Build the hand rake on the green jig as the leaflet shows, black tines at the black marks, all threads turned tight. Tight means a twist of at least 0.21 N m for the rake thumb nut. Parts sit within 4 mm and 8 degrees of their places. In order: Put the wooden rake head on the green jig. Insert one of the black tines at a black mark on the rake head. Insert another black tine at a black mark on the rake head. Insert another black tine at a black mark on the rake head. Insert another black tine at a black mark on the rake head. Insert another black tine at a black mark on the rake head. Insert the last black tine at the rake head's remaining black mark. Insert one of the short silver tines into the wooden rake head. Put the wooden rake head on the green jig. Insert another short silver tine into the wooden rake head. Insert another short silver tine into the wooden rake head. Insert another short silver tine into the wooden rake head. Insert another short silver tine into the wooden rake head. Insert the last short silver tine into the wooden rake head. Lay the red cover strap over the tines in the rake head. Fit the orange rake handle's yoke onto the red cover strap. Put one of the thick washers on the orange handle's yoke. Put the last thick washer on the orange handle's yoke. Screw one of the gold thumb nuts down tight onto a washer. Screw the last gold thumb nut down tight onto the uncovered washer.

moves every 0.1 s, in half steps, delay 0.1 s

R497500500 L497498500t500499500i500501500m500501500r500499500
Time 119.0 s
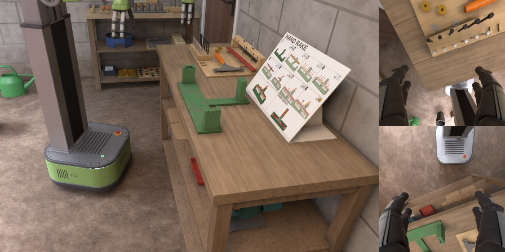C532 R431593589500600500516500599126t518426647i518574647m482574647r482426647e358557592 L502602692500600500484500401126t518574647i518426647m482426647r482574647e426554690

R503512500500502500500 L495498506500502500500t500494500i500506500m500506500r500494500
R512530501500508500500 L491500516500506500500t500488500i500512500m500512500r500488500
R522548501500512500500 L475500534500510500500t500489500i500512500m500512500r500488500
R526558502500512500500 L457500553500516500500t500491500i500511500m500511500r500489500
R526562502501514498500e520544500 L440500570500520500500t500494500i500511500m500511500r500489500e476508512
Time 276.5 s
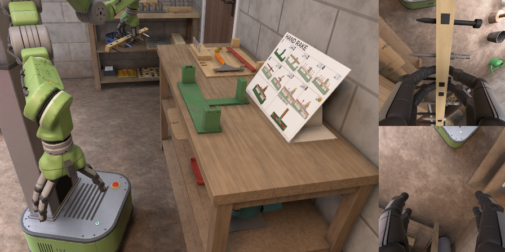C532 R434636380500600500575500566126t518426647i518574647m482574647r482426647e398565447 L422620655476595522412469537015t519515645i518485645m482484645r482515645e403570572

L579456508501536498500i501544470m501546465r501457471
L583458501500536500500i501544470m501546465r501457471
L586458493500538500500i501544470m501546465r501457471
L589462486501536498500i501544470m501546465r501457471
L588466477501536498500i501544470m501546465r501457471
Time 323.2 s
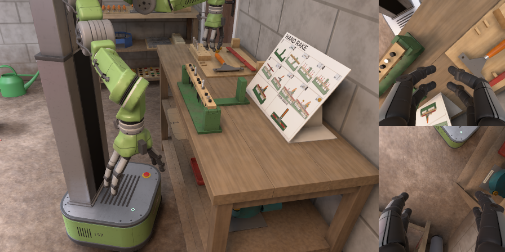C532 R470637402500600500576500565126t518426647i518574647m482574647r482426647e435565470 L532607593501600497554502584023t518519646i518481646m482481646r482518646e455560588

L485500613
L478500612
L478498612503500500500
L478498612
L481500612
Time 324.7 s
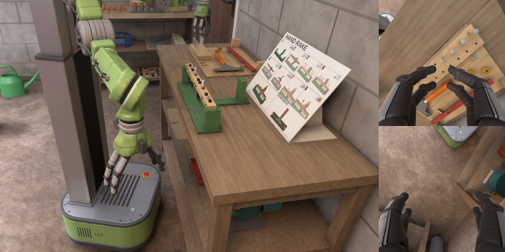C532 R470636402500600500576500565126t518426647i518574647m482574647r482426647e435565470 L521615668500600499554501584023t518519646i518481646m482481646r482518646e466561615

L500560500
L498550499
L498536499
L498522499
L498512499
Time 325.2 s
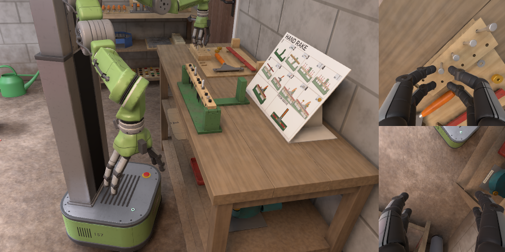C532 R470637402500600500576500565126t518426647i518574647m482574647r482426647e435565470 L521629669500600500554500584023t518519646i518481646m482481646r482518646e466566615

L498506499500500500500
hold
hold
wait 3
L497498498
hold
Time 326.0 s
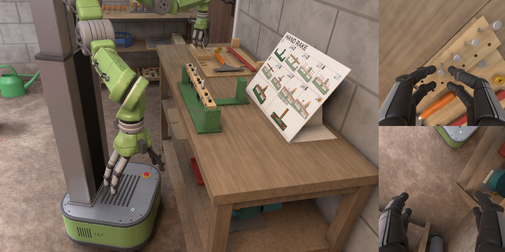C532 R470637402500600500576500565126t518426647i518574647m482574647r482426647e435565470 L521630669500600500554500584023t518519646i518481646m482481646r482518646e466567615

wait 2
L498500499t500499500i500502500m500502500r500498500
Lt500496499i500507498m500506498r500494498
Lt500495500i500505500m500504500r500496500
Li500504500m500504500r500496500
Lt500497501i500503501m500502501r500498501
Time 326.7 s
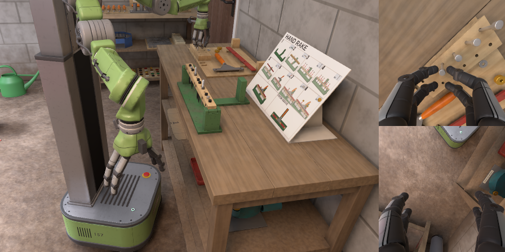C532 R470637402500600500576500565126t518426647i518574647m482574647r482426647e435565470 L521630668500600500554500584014t518515646i518486646m482485646r482514646e466567615

Lt500496501i500504501m500504501r500497501
Lt500495500i500504500m500504500r500496500
Lt500494500i500505500m500505500r500496500
Lt500494500i500506500m500505500r500495500
Lt500499500i500501500m500505500r500496500
Lm500505500r500495500
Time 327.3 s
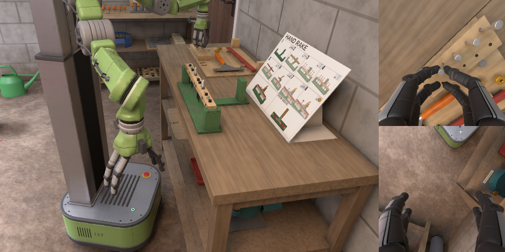C532 R470637402500600500576500565126t518426647i518574647m482574647r482426647e435565470 L521630668500600500554500584004t518509647i518490647m482491647r482509646e466567615

Lt500495498i500506498m500503499r500498499
Lt500491497i500511496m500507497r500493497
Lm500506496
Li500511496m500506497r500494497
hold
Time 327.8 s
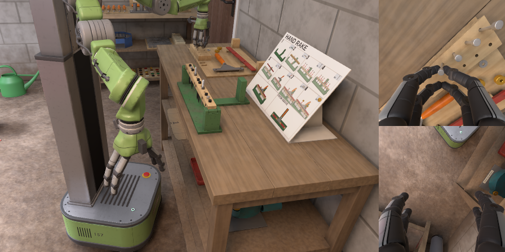C532 R470637402500600500576500565126t518426647i518574647m482574647r482426647e435565470 L521630668500600500554500584002t518508647i518490648m482494646r482506646e466567615

hold
L497478500
L498454499
L500434500
L499430494
L501434481
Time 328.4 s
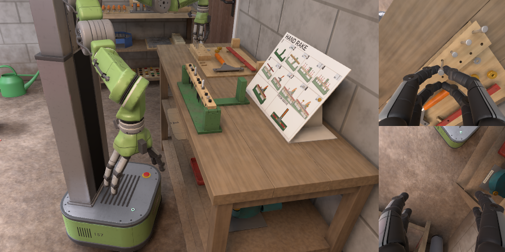C532 R470636402500600500576500565126t518426647i518574647m482574647r482426647e435565470 L521620668500600500554500584002t518508647i518490648m482494646r482506646e466565614

L504442461
Re500498500 L508444434e494496471
L512444415
L513454403
L513466403
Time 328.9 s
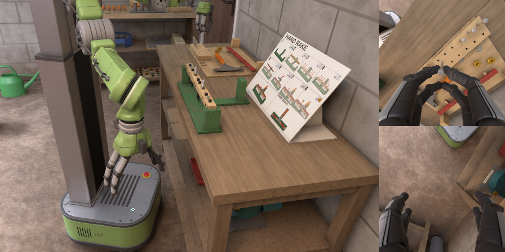C532 R470636402500600500576500565126t518426647i518574647m482574647r482426647e435565470 L523605653501600501554499584002t518508647i518490648m482494646r482506646e464562608

L510482418
L510492435
L509500440
L511500434
L512500415
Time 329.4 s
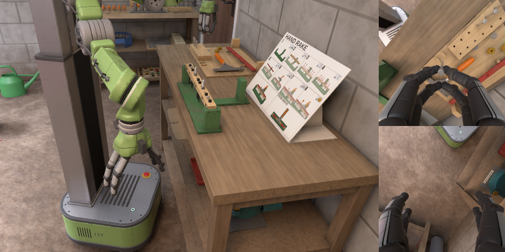C532 R470637402500600500576500565126t518426647i518574647m482574647r482426647e435565470 L526602634500600501554500584002t518508647i518490648m482494646r482506646e461559600

L516500396
L518500387
L519500385
L516500386
L512500385
